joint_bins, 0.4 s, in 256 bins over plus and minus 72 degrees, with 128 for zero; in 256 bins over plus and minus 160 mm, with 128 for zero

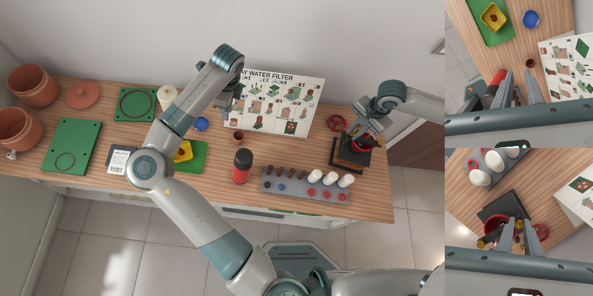R joints 90 31 -87 101 90 -93 -52, 606 -126 882, 0 0 -100, 85 52 0, 19. L joints 101 50 -84 91 97 -103 -68, 632 356 1000, 0 0 -100, 94 -33 0, 25. Torso joints 605. Base. Camera 140 375 1827, 40 0 -92, -1 -100 0

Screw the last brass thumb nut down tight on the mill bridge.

129 128 127 128 129 128 214 1 129 128 127 128 128 128 128 49 126 128 128 128
